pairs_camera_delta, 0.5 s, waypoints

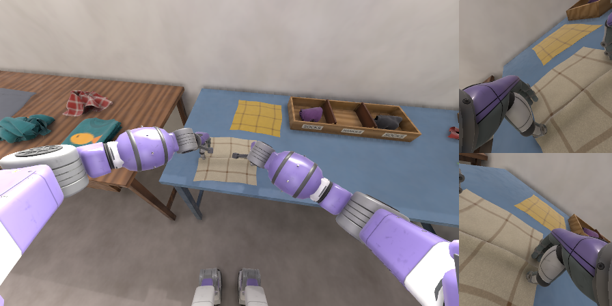R 108 30 702, 0 57 82, 23 -80 56, 30, tips 15 25 124, 21 70 126, 4 70 126, -13 70 122. L -110 -10 706, 1 57 82, -17 81 -56, 53, tips 15 -13 124, 21 -81 125, 4 -81 125, -13 -82 122. Base. Head 0 54. Camera 600, 0 -59 -81

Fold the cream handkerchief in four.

R: position x=+0 y=+2 z=+4 rotation rx=+0.1 ry=+0.0 rz=+0.0 grip=-6 thumb thumb_x=+0 thumb_y=+6 thumb_z=-1 index index_x=+0 index_y=-6 index_z=-2 middle middle_x=+0 middle_y=-3 middle_z=-1 ring ring_x=+0 ring_y=-6 ring_z=+0 | L: position x=+0 y=+0 z=+0 grip=+1 thumb thumb_x=+0 thumb_y=+0 thumb_z=+0 index index_x=+0 index_y=+0 index_z=+0 middle middle_x=+0 middle_y=+0 middle_z=+0 ring ring_x=+0 ring_y=+0 ring_z=+0 | base forward=+0 left=+0 turn_left=+0.0 | head pan=-0.1 tilt=+0.0
